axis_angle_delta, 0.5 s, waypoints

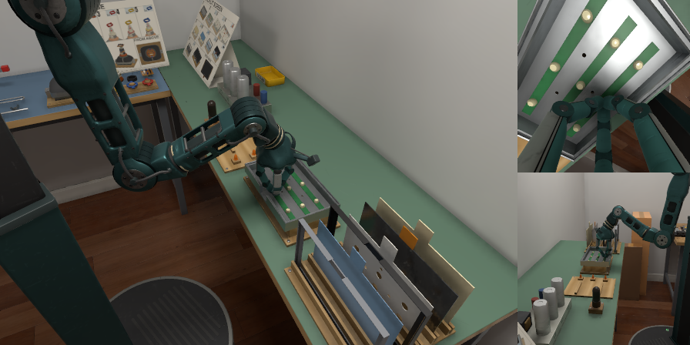R 365 -199 56, 0 0 -100, -98 20 0, 0, tips 0 -8 152, 5 3 153, -6 4 153. Base. Camera -116 -620 643, 54 54 -64, 70 -71 -1

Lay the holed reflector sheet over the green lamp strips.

position: -0.1 -5.7 6.5; rotation: 0.21 0.39 -0.90 1.9; gripper: 1.2; thumb: 0.0 -0.9 0.0; index: 0.9 0.5 -0.1; middle: -0.8 0.4 -0.1
base: 0.0 0.0 0.0
